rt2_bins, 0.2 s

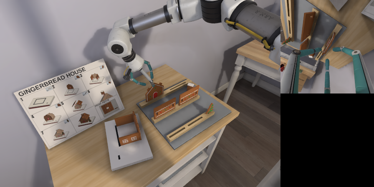R 599 -246 155, -9 -44 -90, 98 -20 0, 46, tips 0 -30 199, 25 15 199, -25 15 199. Base. Camera 124 200 691, 57 -45 -68, -68 -73 -9

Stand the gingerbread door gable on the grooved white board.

0 129 128 128 127 128 128 188 128 128 128 128 128 128 128 128 128 128 128 128
